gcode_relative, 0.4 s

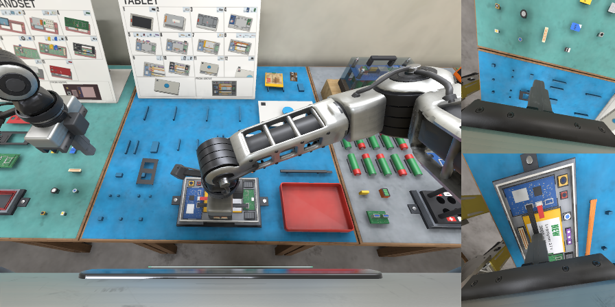R 268 19 30, 0 0 -100, 100 -1 0, 0. L 373 340 112, 0 0 -100, 100 0 0, 0. Base. Head 0 58. Camera 108 0 519, 53 0 -85, 0 -100 0

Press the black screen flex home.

T1 G91 G1 X0.0 Y-0.2 Z9.2 A0.0 B0.0 C0.0 S0.2
T2 G91 G1 X0.0 Y0.0 Z0.0 A0.0 B0.0 C0.0 S0.1
